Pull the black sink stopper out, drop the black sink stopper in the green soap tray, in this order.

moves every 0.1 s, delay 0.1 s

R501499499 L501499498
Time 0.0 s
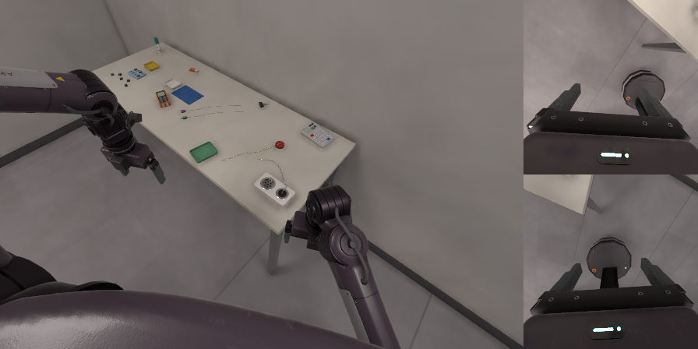C553 R531653306500600500597500475110e555625222 L413640354500600500597500475110e392525297

B502504503
B508514512
B516527523
R496500502 B522538532
B525544536
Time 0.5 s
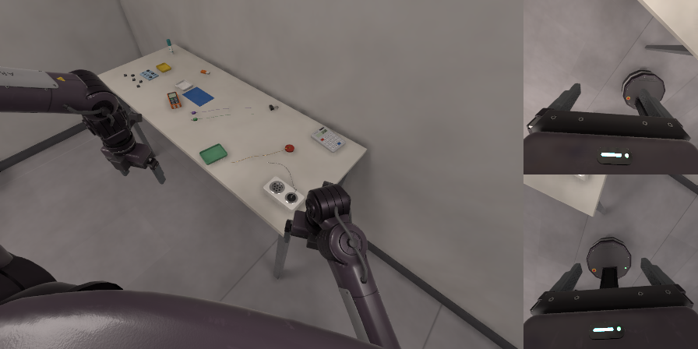C553 R530653307499600500597501475110e554625223 L411639355500600500597500475110e392525299

L495502502 B525545537
B523540534
B517530526
B510518516
hold
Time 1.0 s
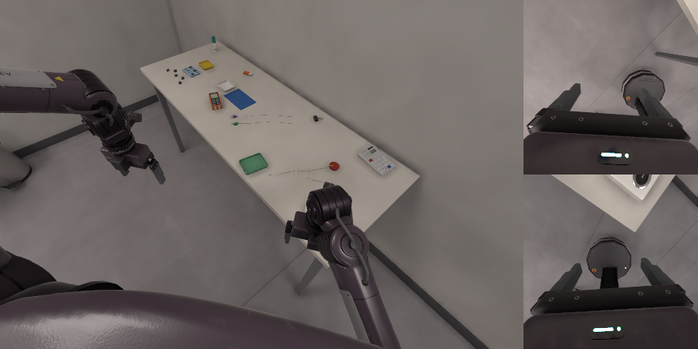C554 R532652305501600499597499475110e558624218 L414641353501600499597499475110e395525294

R505500496
hold
hold
hold
hold
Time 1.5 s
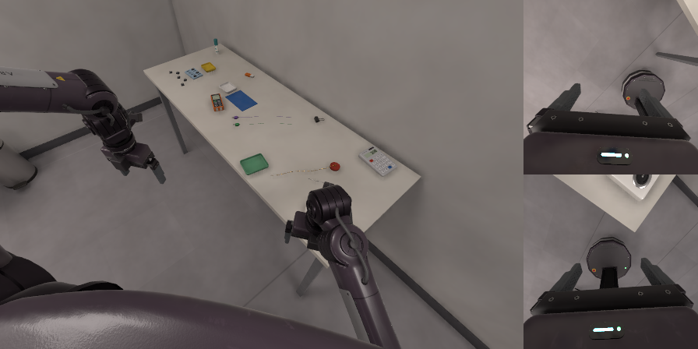C553 R531653306500600500597500475110e554625223 L412640354500600500597500475110e391525298

hold
hold
hold
hold
R507505506500502500460
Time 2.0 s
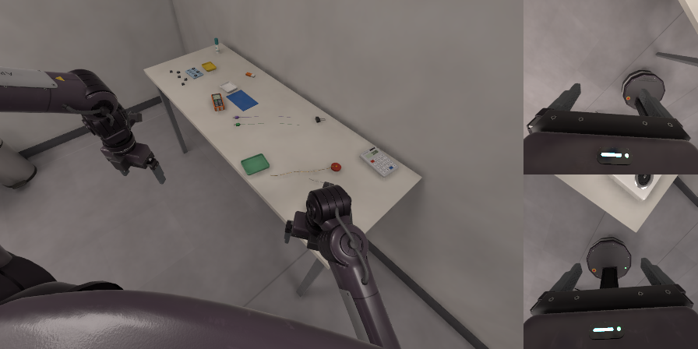C553 R531653306500600500597500475110e555625222 L413640354500600500597500475110e392525297

R514510514500505500460
R522515521500508500460
R528519525500510500500
R531520527501511500500
R532520527501511500460
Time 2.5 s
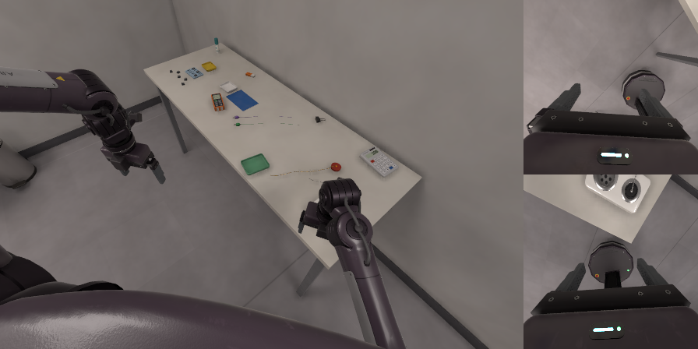C553 R542661316500600499592500462089e554624227 L413640354500600500597500475110e392525297

R532521528501512500460
R531521528501512500460
R530522528501511500460
R530523527501510500472
R529524526501508500500
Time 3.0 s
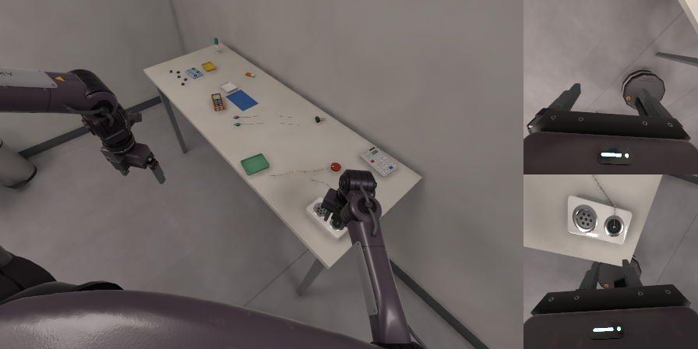C553 R559673332499600499582500443035e555622240 L412640354500600500597500475110e392525297

R527524523501506499500
R521519518501504499500
R514513512501502500500
R507506505501501500500
hold
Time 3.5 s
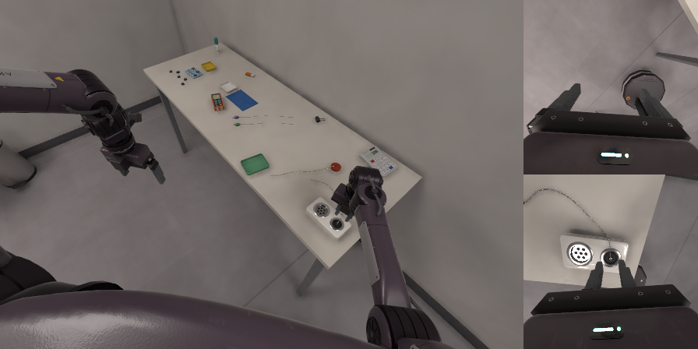C553 R570684342499600500577500436028e557618252 L412640354500600500597500475110e391525296

hold
hold
R501500499
hold
R501505499
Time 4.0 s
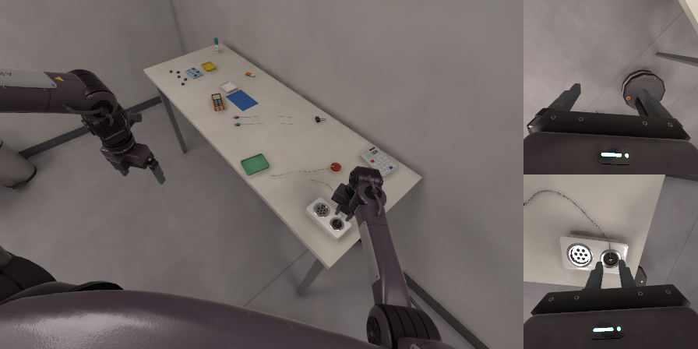C553 R570684342500600500577500436028e557618253 L412640354500600500597500475110e391525296

R501514499
R500519499
R500518499
R501515499
R501512498
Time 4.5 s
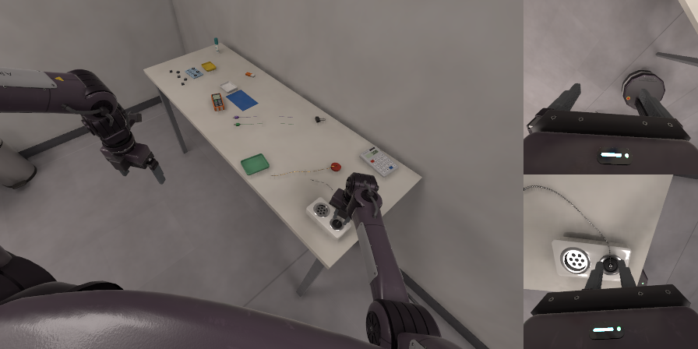C553 R570692342500600500577500436028e557617254 L412640354500600500597500475110e391525296

R500508498
hold
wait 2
R500500499500500500472
hold
hold
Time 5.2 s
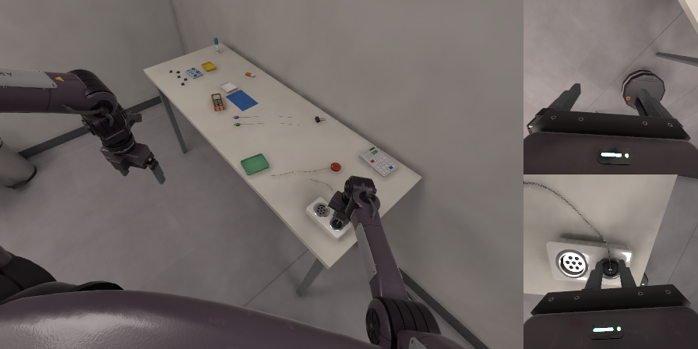C553 R570695342500600500577500436028e557616255 L412640354500600500597500475110e391525296

hold
hold
hold
hold
R502500497
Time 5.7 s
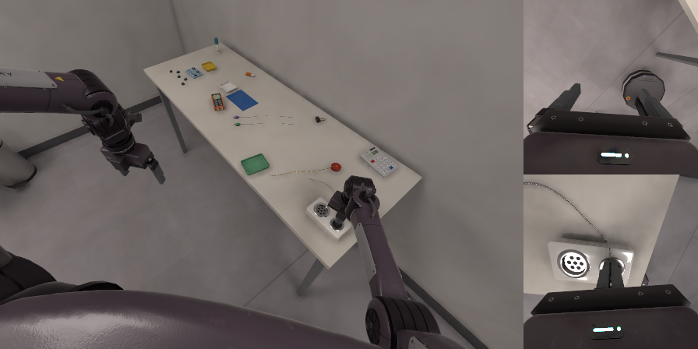C553 R570695343500600500577500436002e557616255 L412640354500600500597500475110e392525296

hold
hold
hold
R501493498
R501486498
